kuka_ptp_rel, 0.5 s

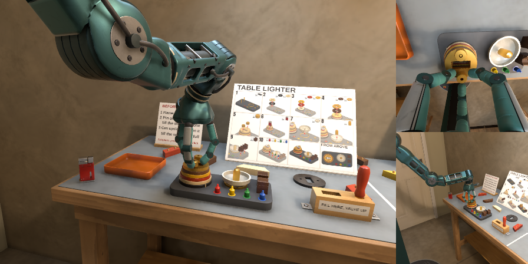R joints 38 31 66 36 -89 102, 491 -250 91, -5 -4 -100, -74 -66 6, 29, tips 0 -23 153, 20 12 153, -20 11 153. Torso joints 832. Base. Camera -83 -226 300, 97 -5 -24, -4 -100 4

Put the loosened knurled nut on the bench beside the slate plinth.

PTP_REL {A1 0.05, A2 0.03, A3 0.00, A4 0.06, A5 0.10, A6 0.32}
GRIP(16.7)
SET_thumb({thumb_x 0.0, thumb_y 6.0, thumb_z 0.0})
SET_index({index_x -4.7, index_y -3.3, index_z 0.0})
SET_middle({middle_x 4.8, middle_y -3.3, middle_z 0.0})
